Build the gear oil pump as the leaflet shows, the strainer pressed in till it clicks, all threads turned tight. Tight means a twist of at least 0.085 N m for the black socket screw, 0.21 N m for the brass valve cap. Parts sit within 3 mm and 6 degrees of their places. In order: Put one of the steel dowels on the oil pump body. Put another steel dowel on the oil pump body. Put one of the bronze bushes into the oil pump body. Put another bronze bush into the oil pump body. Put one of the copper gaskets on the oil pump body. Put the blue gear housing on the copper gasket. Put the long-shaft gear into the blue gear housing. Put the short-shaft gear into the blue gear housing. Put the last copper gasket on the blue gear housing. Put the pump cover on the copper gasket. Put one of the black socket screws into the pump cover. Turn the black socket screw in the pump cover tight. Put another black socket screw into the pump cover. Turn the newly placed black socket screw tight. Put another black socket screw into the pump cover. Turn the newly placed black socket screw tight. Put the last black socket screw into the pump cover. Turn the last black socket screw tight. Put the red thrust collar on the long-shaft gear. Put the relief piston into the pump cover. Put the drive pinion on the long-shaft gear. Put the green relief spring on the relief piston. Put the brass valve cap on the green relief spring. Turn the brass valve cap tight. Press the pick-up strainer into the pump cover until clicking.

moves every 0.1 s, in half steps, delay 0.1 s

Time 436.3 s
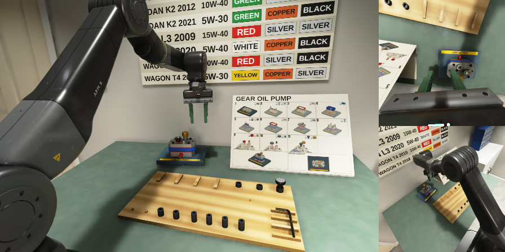C516 R512563461500600501400500503042e466474385

R571520417
R571520419498502500500
R571522419
R571522419
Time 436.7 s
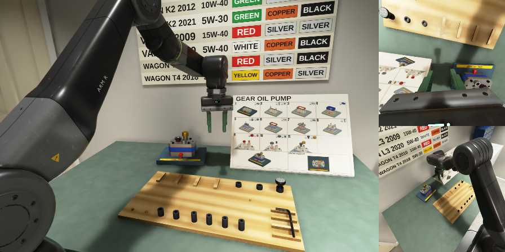C516 R527568443500600500400500503042e474470378

R571520417
R571520419
R571520419500502500500
R569520419
